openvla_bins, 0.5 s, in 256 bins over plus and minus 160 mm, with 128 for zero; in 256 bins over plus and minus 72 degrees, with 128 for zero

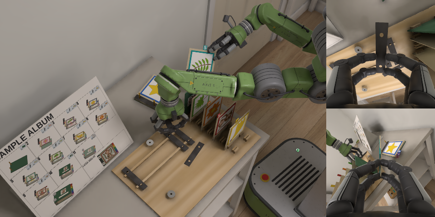R 194 -213 1512, -78 62 0, -16 -21 96, 0, tips 19 -5 145, 18 6 146, -18 6 145, -18 -5 145. L 24 64 1378, 2 60 80, 94 -29 20, 16, tips 18 16 130, 18 -16 130, -18 -16 130, -18 16 130. Base. Camera 1236, -1 -59 -80

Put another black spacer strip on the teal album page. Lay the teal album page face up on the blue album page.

72 140 137 103 145 145 0 128 128 129 128 128 127 128 128 128 128 128 128 92 75 137 128 107 100 3 128 128 128 128 128 128 128 128 128 128 128 128 128 128 128
